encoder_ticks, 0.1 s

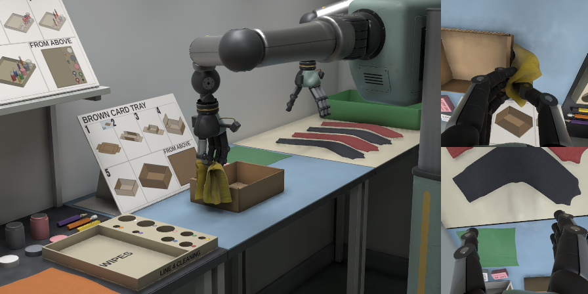R joints 108 32 -122 90 -68 15 -43, 581 -224 155, 0 -1 -100, -99 -17 0, 126, tips 0 -76 145, 23 75 146, 0 74 146, -23 75 146. L joints 93 92 -100 123 -82 -1 40, 348 447 132, 1 -7 -100, -18 98 -7, 2, tips 0 6 143, 23 -5 144, 0 -13 147, -23 -5 144. Torso joints 764. Base. Camera -1010 1658 646, 71 -65 -25, -68 -74 -1
3279,2412,657,3073,1279,2217,1561,126,0,-76,145,23,75,146,0,74,146,-23,75,146,3103,3099,914,3443,1120,2042,2508,2,0,6,143,23,-5,144,0,-13,147,-23,-5,144,764,0,0,2048

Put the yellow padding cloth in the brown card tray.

3279,2412,657,3073,1279,2217,1561,126,0,-75,145,23,75,147,0,74,146,-23,75,147,3091,3056,910,3463,1110,2010,2571,0,0,-1,140,23,-4,144,0,-4,144,-23,-4,144,764,0,0,2048
